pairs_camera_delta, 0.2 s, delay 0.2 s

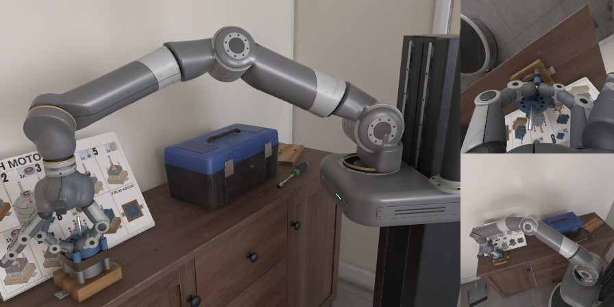R -328 202 838, 4 95 31, -97 11 -23, 3, tips 0 -14 160, 30 125 156, 0 12 162, -30 124 157. Base. Camera 555, -3 -95 -31

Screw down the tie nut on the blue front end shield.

position x=-1 y=+1 z=+1 rotation rx=+0.9 ry=+27.5 rz=+9.0 grip=-3 thumb thumb_x=+0 thumb_y=+6 thumb_z=-6 index index_x=+0 index_y=-9 index_z=+8 middle middle_x=+0 middle_y=-12 middle_z=-8 ring ring_x=+0 ring_y=-8 ring_z=+7 | base forward=+0 left=+0 turn_left=+0.0
